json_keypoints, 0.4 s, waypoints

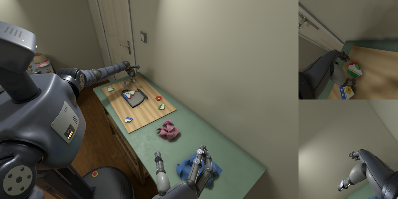R 498 -191 1255, 23 97 -5, 89 -19 41, 96, tips 15 -12 123, 21 106 124, 4 106 125, -13 107 122, -28 104 102. L 300 851 837, 0 0 -100, -17 -99 0, 67, tips 15 -6 125, 24 -88 126, 6 -88 125, -10 -40 66, -22 -39 60. Camera 425 -370 1594, 2 76 -65, 100 -5 -3
{"right": {"points": [470.7, -307.9, 1260.6, 446.4, -180.2, 1231.4, 549.9, -202.3, 1278.9], "thumb": [14.9, -12.0, 123.1], "index": [21.1, 105.6, 124.2], "middle": [3.9, 106.3, 125.3], "ring": [-12.5, 106.7, 121.6], "little": [-28.1, 104.4, 102.2]}, "left": {"points": [300.0, 851.1, 957.0, 293.0, 808.1, 837.0, 307.6, 893.7, 836.9], "thumb": [14.7, -6.1, 124.5], "index": [24.1, -87.8, 125.9], "middle": [6.4, -88.1, 125.3], "ring": [-10.3, -40.4, 65.6], "little": [-21.7, -38.9, 59.6]}}

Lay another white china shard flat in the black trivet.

{"right": {"points": [470.6, -308.1, 1260.5, 446.4, -180.3, 1231.4, 549.9, -202.6, 1278.8]}, "left": {"points": [300.1, 851.3, 940.5, 292.9, 807.8, 820.6, 307.8, 893.8, 820.4], "thumb": [14.8, -5.8, 124.5], "index": [24.0, -88.0, 125.9], "middle": [6.3, -88.4, 125.3], "ring": [-9.9, -40.1, 65.1], "little": [-21.1, -39.6, 59.0]}}
